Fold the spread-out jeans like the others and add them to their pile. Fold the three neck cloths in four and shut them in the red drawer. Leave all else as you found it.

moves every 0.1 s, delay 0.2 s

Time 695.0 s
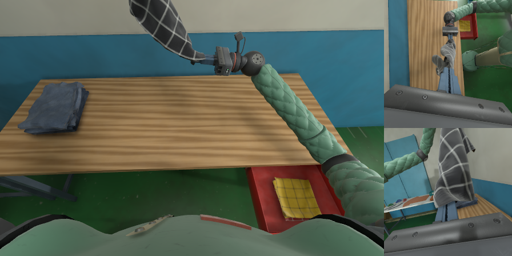C555 R500582383400492500500500600002e634640300 L457510396544589490477500403002e346506322 E500554

R508494499500499486500 L486515499499497496500
R509493499499499486500 L487516499499497495500
R509492499498499486500 L487517498499497494500e488518493
R509491500498499486500 L487519498499497493500e488518492
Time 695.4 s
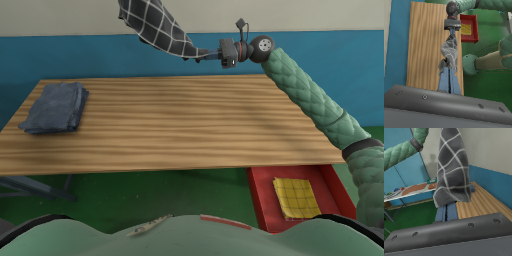C555 R503580383401512498499501600002e645624306 L450518396551586491482500402002e339514317 E500554

R508491500498498487500 L487519498500498494500e489517492
R509490500497498487500 L487521498500498494500
R509490500497498487500 L487521498499497494500
R510489501498498486500 L488523498499497494500
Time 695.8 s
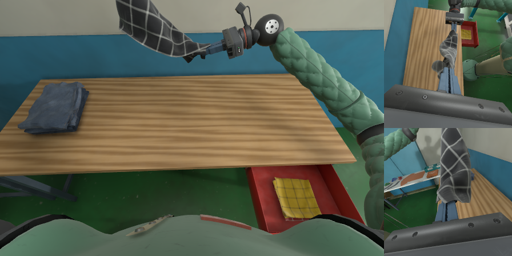C555 R507577383405532496497505600002e650609313 L444527396559581492486501401002e332521311 E500554

R509489502498498486500 L489524498500498494500
R509488502498499487500 L489525499500498494500
R509488501498498487500 L490525498500498494500e493517493
R509487501498498487500 L491525498499497494500e493515492
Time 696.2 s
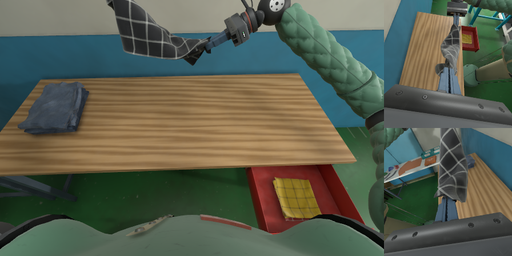C555 R511573384414551492496509599002e651597320 L438538396566575494490501401002e326530305 E500554

R509487501497498486500 L491526498499497494500e494516493
R508488502497499486500 L493527498500498494500e495516494
R507488502498498487500 L494527498500498494500
R508488502498498487500e488474518 L495526498499497494500
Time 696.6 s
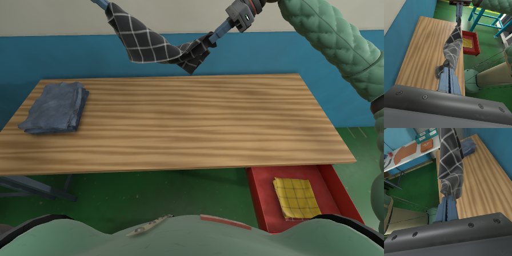C555 R514568386426567487496514599002e650585327 L434550396573568496493501400002e321537298 E500554

R508488501498498486500 L496526499499497494500
R506488500498499486500 L498526499500497494500
R505489501498499487500 L501526498500498494500
R504488501498497488500 L504528498500498495500
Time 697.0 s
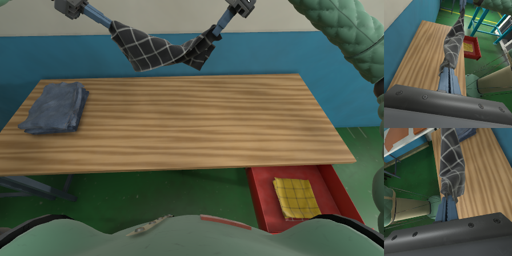C555 R517563387442580483497518598002e646574333 L431563396579561498497500400002e318543292 E500554

R503488501499497489500 L508530498500498495500
R502488501500497489500 L515532498500499495500e503514507
R501487501501496489500 L521534497500499496500e506513512
R499487501501496490500 L527536497500499496500e509516517
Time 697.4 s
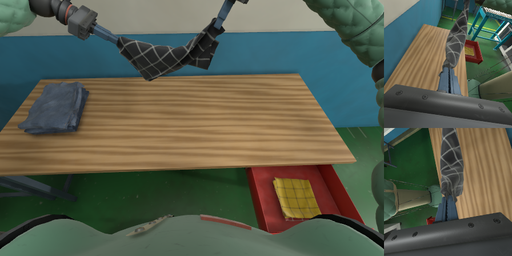C555 R518559388458588480497521598002e641564340 L434576395584554500500500400002e316550290 E500554

R499487501500496490500e482472513 L532539497500499495500e510519519
R498487501500496490500 L535538497501498495500
R498485501500496490500e485458509 L537538497501498496500
R497487501500496490500e486455507 L538538496500499496500
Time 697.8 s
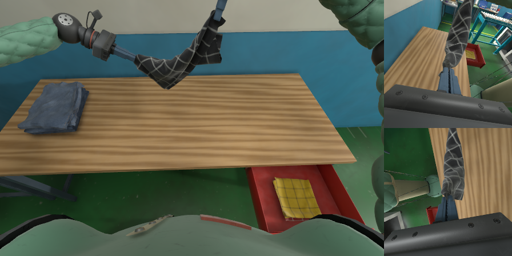C555 R517554389474594478494521598002e635554345 L446593395588548501501500400002e318556294 E500554

R497485501501497490500e482456507 L539536496500499495500
R497488500501497490500e482462506 L538535496501498495500
R498489500501496490500e481465505 L536532496501498496500
R498488500500496490500e478463505 L533527497500499496500
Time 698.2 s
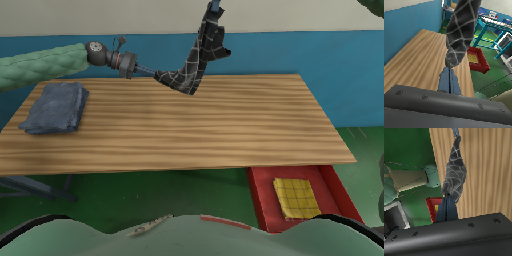C555 R515549390490597477492522597002e629535347 L462610394591542503503500400002e324565301 E500554

R499490500500496489500e478463503 L529524498500499496500
R499491500501496490500e478466502 L523517498500498495500
R500492500501496490500e479469501 L518512498500499495510
R501494499501496492500e481474501 L510506498501499496506
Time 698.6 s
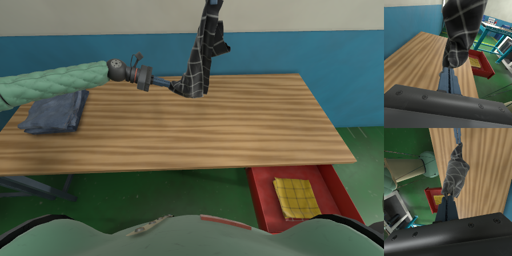C555 R514545391507597477490523597002e623517347 L475622393593535505505500400002e330575308 E500554

R501495498501496494500e484482502 L505501499501499497515e507520501
R501496499502496496500e487489502 L502498499500500498500e505519499
R501497499502496498500e489490501 L500498499500500498517e505516499
R501498499502495499500e491490500 L499497499e503512499
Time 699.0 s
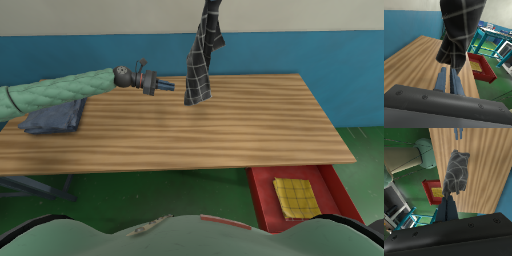C555 R514543391519596480487523596002e617504346 L479625393595530506506500400005e332583308 E500554

R501498499502494499500e491489500 L498497499500500499500e503510499
R501498499503493498500e491485498 L497498498500499498500e503511498
R502498499505492498500e491482496 L497498498e502512497
R502498499504494499500 L499498498500499499500
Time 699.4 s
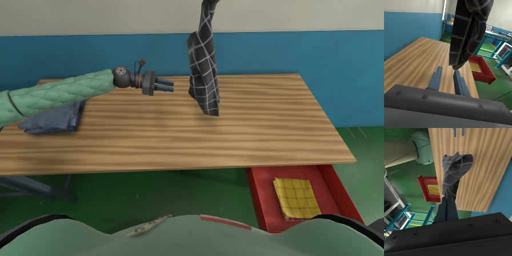C555 R514543391523596484480521596002e615498344 L478624393596528506506500400028e332587306 E500554

L501497499500499499503
R502499499500499500500 L502498500500500500500
hold
L501499499
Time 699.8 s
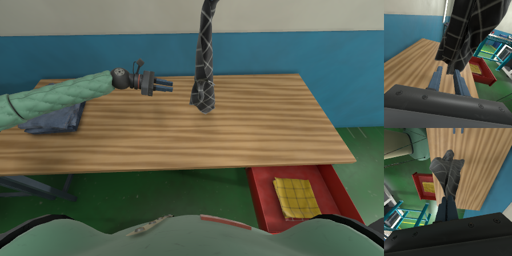C555 R514542392526596490473517595002e615492342 L477624393596526507508500400028e332590305 E500554

hold
hold
hold
hold
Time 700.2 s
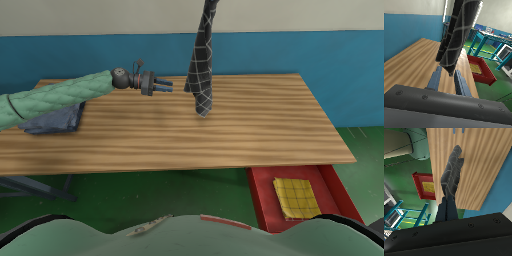C555 R514542392526596490473517595002e614492341 L477624393596526507507500400031e332590304 E500554

hold
hold
hold
R502499499
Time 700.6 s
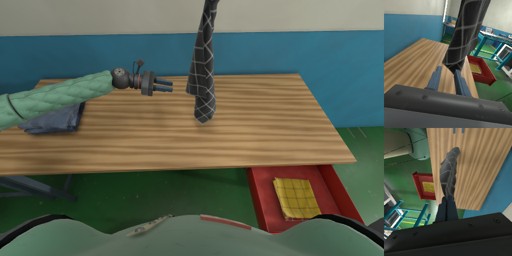C555 R514542392526596490473517595002e615492342 L477624393596526507507500400031e332590305 E500554

hold
R502499498
hold
hold
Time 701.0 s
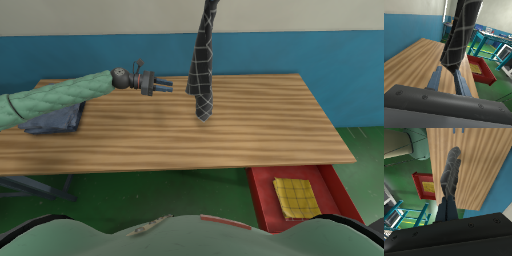C555 R514543392526596490473517595002e615492342 L477624393596526507507500400031e332590304 E500554

hold
hold
hold
R502498499502495499500e492490499 L498498498501499499500
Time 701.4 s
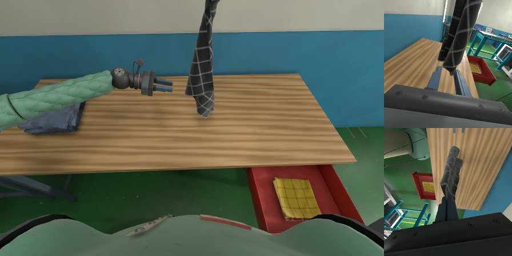C555 R514543392526596490473517595002e615492342 L477624393596526507507500400031e332590305 E500554

R502498499505490497500e490480494 L495498497501498498500
R501497497506488497500 L492497496500498498500
R501498497506488497500e495496500 L491496495500498498500e499511493
R502499499506488497500 L491497496500498498500e499513491
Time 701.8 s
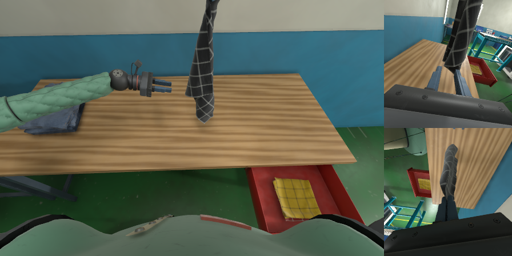C555 R514543392529596497464514592002e614487339 L475624392597524509509500400031e331590302 E500554

R502499500506488497500 L491498496501498498500e499513490
R503499499506488497500 L490498495e499513489
R502498498506489497500 L490497494500498499500e498511488
R501498498506488497500 L489497493500498498500
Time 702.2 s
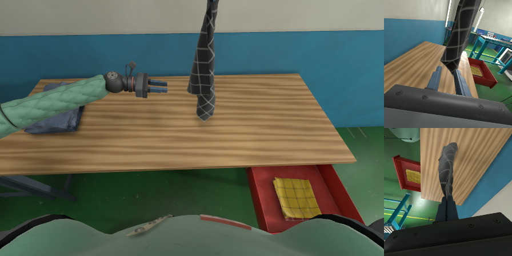C555 R515542392533594511449508585002e614484338 L471623391597522512512501401031e328593297 E500554

R501498498506488497500 L488497493501498498500e498512487
R501498497506488497500 L488498493501498498500e499515486
R502498497506488497500 L489498493500498498497e498512487
R502498498507488497500 L489497493500498498500e498509488
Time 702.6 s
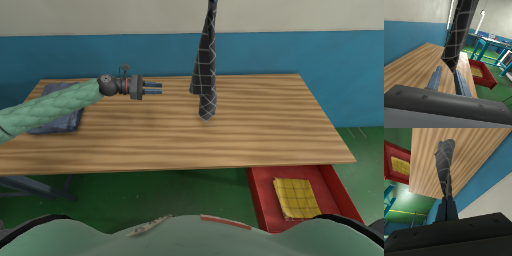C555 R515542392534590525435504575002e615483336 L465623389597519515515501401031e326597290 E500554

R501499499506488497500 L490497493500498498500e499509489
R501498498506488497500 L490497492500498498500e499510488
R501498498506488498500 L491497493501498498500e500511488
R500498498506488497500 L492497493501498498500e500511488
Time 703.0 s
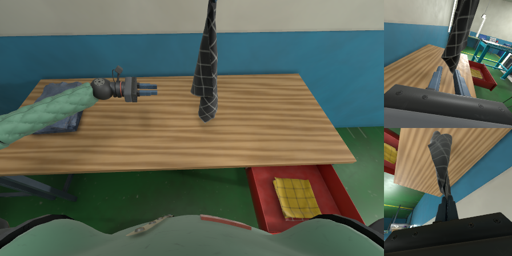C555 R515542392533586540422501562002e618482334 L460622386597516518518500402028e323599283 E500554

R500498499506488497500 L493497493500498498500e501510490
R500498499506488497500 L494498493500498498500e501510491
R501498499506488497500 L496497494501498498500e502511492
R501498500506488497500 L498497494501499498500e503513493
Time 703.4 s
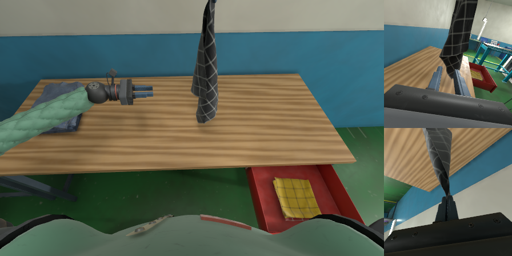C555 R515542392528580553412500547002e621481332 L456622384597513521521500402028e322602276 E500554

R500498500506488498500 L499497494500499498500e504513494
R500498500505488500500 L501498494500498498500e504512494
R499499500505487501500 L501498494e504511495
R500499500505487501500 L502498495500498500500e504511496
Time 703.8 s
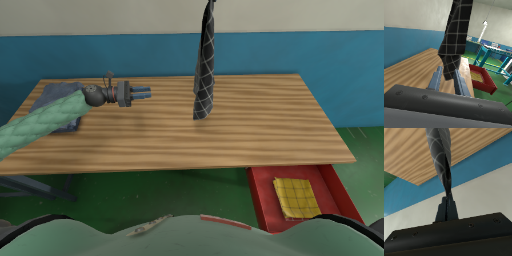C555 R514542392520574564405500531002e625482330 L455621382597510523523500403028e322605272 E500554

R500498500504487502500 L501497495500498500500e504510496
R499498500504486502500 L501497495501498499500e503508497
R499498499504487502500 L502498494501498499500
R500499499504487502500 L502498495
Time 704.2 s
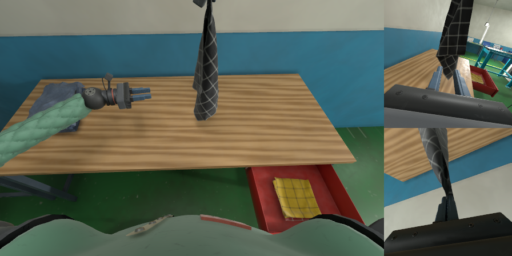C555 R513542393505570571401496511002e632486328 L455621380596509526526500403028e322608268 E500554

R500498499504487502500 L502497495500498499497
R501498499504487502500 L503498495500498499497
R500498499504487502500 L503498494
R501499499505487502500e515514494 L503497494501499500500
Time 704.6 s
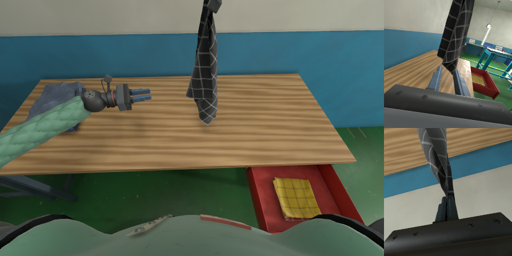C555 R512541393489566575401494491002e640491325 L455620378595508529529500404027e321609266 E500554

R501499499505487502500 L503498495501498500500
R501498498504487502500 L504498495500498499500
R501498498504487502500 L505498495500498499500
R501499499504487501500 L505498495
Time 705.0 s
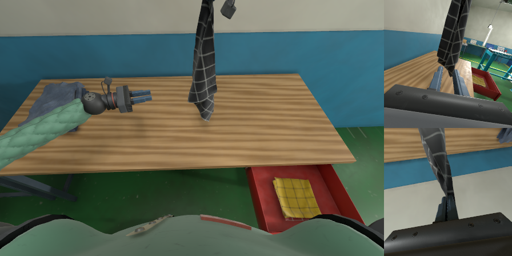C555 R512541393473560575404493471002e648497321 L456620376595507531531501405025e321609264 E500554

R502499499504487502500 L505498495500498500500
R502498498504487502500 L505498495500498499500
R502498498504487502500 L506498494
R502498498504487502500 L507497494501499499500
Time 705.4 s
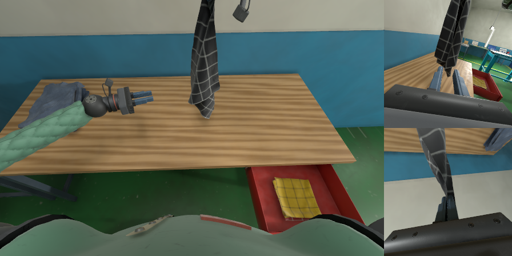C555 R512541393457555572412493453002e655503317 L458620374594506534534500406025e320609263 E500554

R502499498504487502500 L507497495501498499500
R503499498504487502500 L507498495500498500500
R503498498504487502500 L508498495500498500500
R503499498504487501500 L509498495
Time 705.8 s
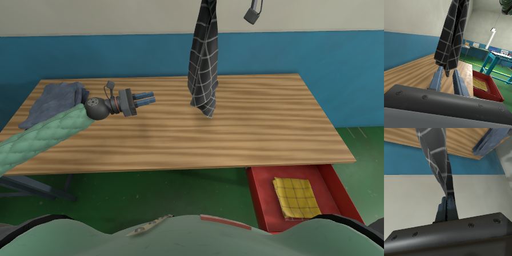C555 R512541393442549565423495436002e661509313 L460619373593505536536500407025e321611262 E500554

R502499497504487501500e505502494 L510498495500498499497
R502498497504487502500 L509497495
R502498497504487502500 L509498495501498500500
R502499498504490501500 L508498496
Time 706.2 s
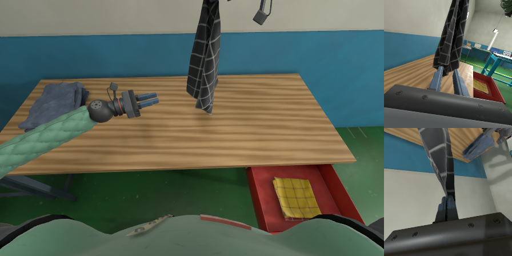C555 R513541393429545555438498422002e665511308 L464619371592504538538500408025e321611263 E500554

R502499498503493501500 L507498496500499499500
R501499498501496501500
Re497499504
hold
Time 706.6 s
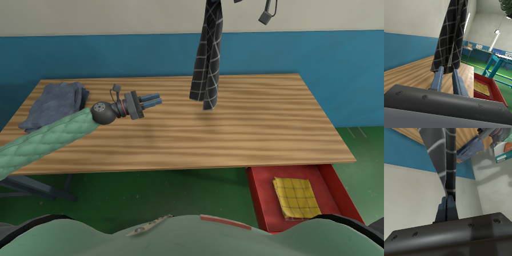C555 R514541393422541547449500414002e667513306 L467618370592503540540500408022e322611264 E500554

R500498498
hold
L501499499
hold
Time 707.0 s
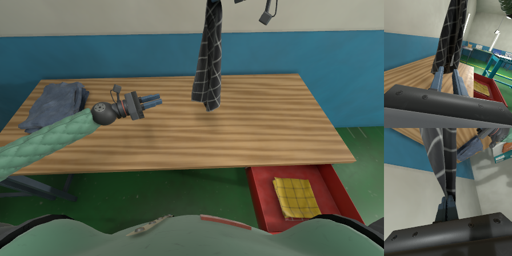C555 R514541393421541547449500414002e667513306 L467619370592503540540500408022e322612264 E500554

hold
hold
hold
hold
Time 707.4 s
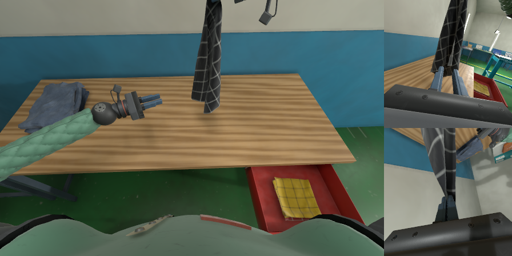C555 R514541393421541547449500414002e667513306 L467619370592503540540500408022e322612264 E500554

R499498497
L499498499
hold
R500499498
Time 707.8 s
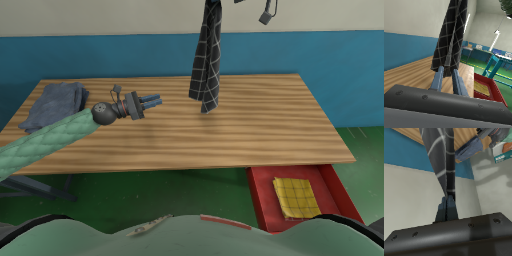C555 R513541392421541547449500414002e667513306 L467619370592503540540500408022e322612264 E500554

hold
hold
L501499498
hold
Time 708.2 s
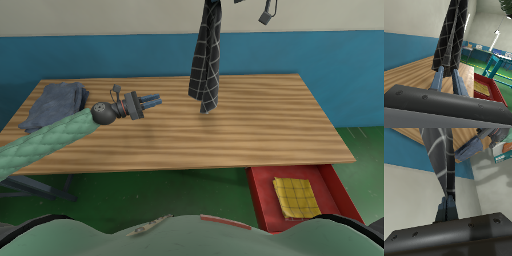C555 R513541392421541547449500414002e667512306 L467619370592503540540500408022e322612264 E500554

E500495
E500477
E500455
E500443
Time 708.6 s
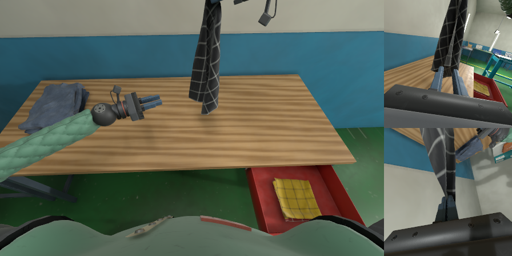C554 R513541392421541547449500414002e667513306 L467619369592503540540500408022e322612264 E500554

E500452
hold
hold
hold
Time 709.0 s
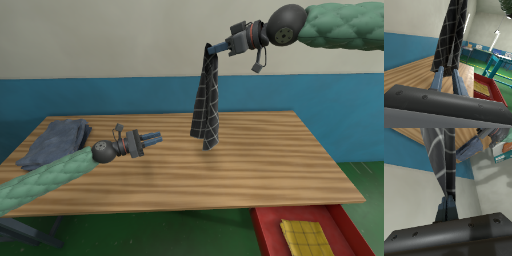C542 R513546390421541547449500414002e667517303 L467623367592503540540500408022e322617261 E500542

hold
hold
hold
hold
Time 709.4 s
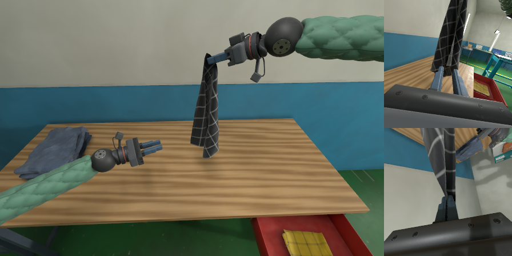C541 R513546389421541547449500414002e667518303 L467624367592503540540500408022e322617261 E500540

hold
hold
hold
hold
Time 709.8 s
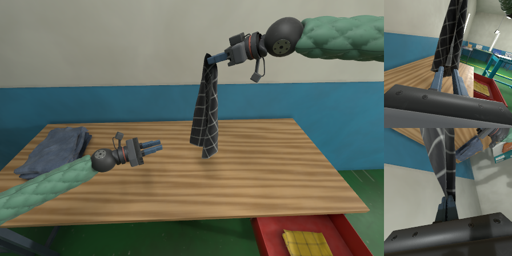C541 R513546389421541547449500414002e667518303 L467624367592503540540500408022e322617261 E500540

hold
hold
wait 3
R499499498499503499500
R499499499498508499500
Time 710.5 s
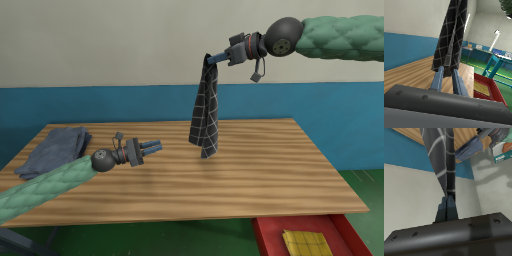C541 R513546389421541547449500414002e667518303 L467624367592503540540500408022e322617261 E500540

R498499499496512498500
R497499499495516498500
R498498500495518498500
R499498500495518498500
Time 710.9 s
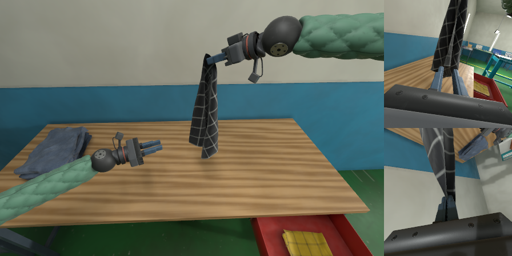C541 R513547389427544553440498420002e666515304 L467624367592503540540500408022e322617261 E500540

R499498500495518498500e482487516
R499498499495518498500
R499498499495518498500
R500499499494517498500
